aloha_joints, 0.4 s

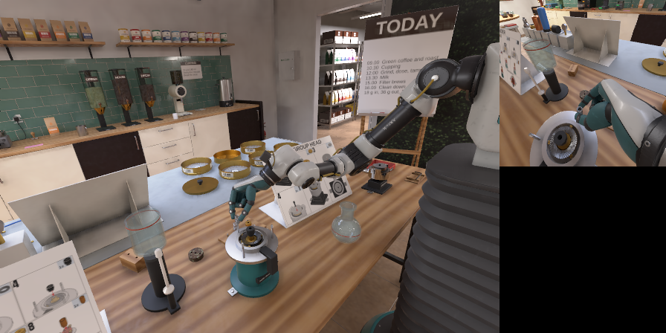R joints 8 36 95 6 -61 92, 535 -488 987, 58 20 -79, 32 -95 0, 3, tips 15 34 124, 16 60 125, 6 44 70, -10 40 62, -22 40 56. Torso joints 430. Base. Camera 861 6 1380, -57 -73 -37, -77 64 -7
[0.146, 0.623, 1.666, 0.097, -1.068, 1.611, 0.03, 0.015, 0.034, 0.124, 0.016, 0.060, 0.125, 0.006, 0.044, 0.070, -0.010, 0.040, 0.062, -0.022, 0.040, 0.056, 0.430, 0.000, 0.000, 0.000]

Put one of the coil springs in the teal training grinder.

[0.140, 0.609, 1.646, 0.082, -1.042, 1.611, 0.00, 0.016, 0.038, 0.123, 0.016, 0.056, 0.124, 0.006, 0.044, 0.070, -0.010, 0.041, 0.063, -0.022, 0.039, 0.056, 0.430, 0.000, 0.000, 0.000]
